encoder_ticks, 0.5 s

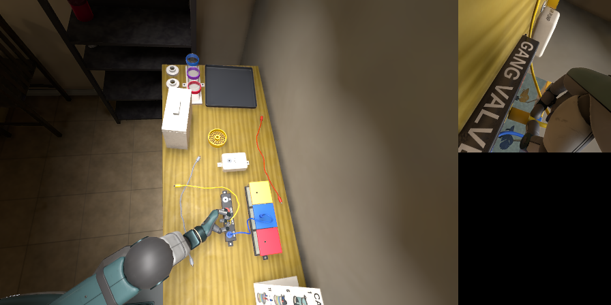R joints 59 69 110 -78 -72, 345 -529 864, -11 -94 -33, 98 -16 13, 0, tips 17 37 106, 19 55 107, 7 44 67. Torso joints 718. Base. Camera 256 -380 1818, 39 -15 -91, -5 -99 14
2720,2836,3294,1160,1226,0,17,37,106,19,55,107,7,44,67,718,0,0,2048

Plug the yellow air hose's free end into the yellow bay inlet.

2720,2836,3295,1160,1227,14,17,26,107,17,68,108,6,44,74,718,0,0,2048
